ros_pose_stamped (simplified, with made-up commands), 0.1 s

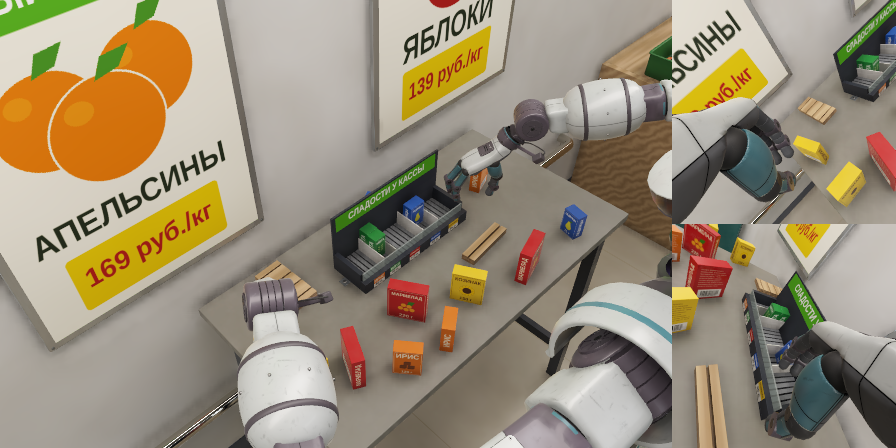R 668 -269 144, 9 -1 -100, 59 81 4, 71, tips 21 12 153, 34 104 155, 9 104 155. L 599 445 272, 0 0 -100, -95 30 0, 20, tips 21 -38 153, 34 -78 154, 9 -79 155. Base. Camera -105 829 1338, 55 -44 -70, -66 -75 -5
right_pose: {position: {x: 0.6677, y: -0.2690, z: 0.1443}, orientation: {x: 0.311, y: 0.949, z: 0.009, w: 0.045}}
right_gripper: {position: 0.0714}
right_thumb: {thumb_x: 0.0215, thumb_y: 0.0123, thumb_z: 0.1530}
right_index: {index_x: 0.0340, index_y: 0.1037, index_z: 0.1550}
right_middle: {middle_x: 0.0093, middle_y: 0.1043, middle_z: 0.1549}
left_pose: {position: {x: 0.5995, y: 0.4455, z: 0.2717}, orientation: {x: 0.591, y: -0.807, z: 0.000, w: 0.000}}
left_gripper: {position: 0.0200}
left_thumb: {thumb_x: 0.0212, thumb_y: -0.0378, thumb_z: 0.1529}
left_index: {index_x: 0.0338, index_y: -0.0778, index_z: 0.1544}
left_middle: {middle_x: 0.0094, middle_y: -0.0787, middle_z: 0.1549}
base: {forward: 0.0000, left: 0.0000, turn_left: 0.000}

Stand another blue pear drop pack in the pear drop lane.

right_pose: {position: {x: 0.6183, y: -0.3149, z: 0.1453}, orientation: {x: 0.440, y: 0.897, z: 0.009, w: 0.034}}
right_gripper: {position: 0.0717}
right_thumb: {thumb_x: 0.0216, thumb_y: 0.0120, thumb_z: 0.1530}
right_index: {index_x: 0.0340, index_y: 0.1039, index_z: 0.1550}
right_middle: {middle_x: 0.0093, middle_y: 0.1045, middle_z: 0.1549}
left_pose: {position: {x: 0.5995, y: 0.4459, z: 0.2714}, orientation: {x: 0.591, y: -0.807, z: -0.001, w: 0.000}}
left_gripper: {position: 0.0199}
left_thumb: {thumb_x: 0.0212, thumb_y: -0.0379, thumb_z: 0.1529}
left_middle: {middle_x: 0.0094, middle_y: -0.0788, middle_z: 0.1549}
base: {forward: 0.0001, left: 0.0001, turn_left: 0.000}
